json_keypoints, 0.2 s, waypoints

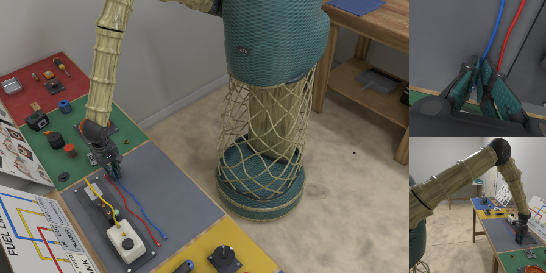R 821 -203 17, -1 0 -100, 95 -30 -1, 8. Camera 1274 617 1039, -55 -44 -71, -56 82 -8
{"arm": {"points": [821.6, -202.5, 137.4, 807.5, -198.4, 17.5, 834.3, -206.7, 17.3]}}

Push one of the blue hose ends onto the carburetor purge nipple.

{"arm": {"points": [820.4, -201.1, 149.1, 810.8, -198.3, 29.1, 829.8, -204.4, 29.1]}}
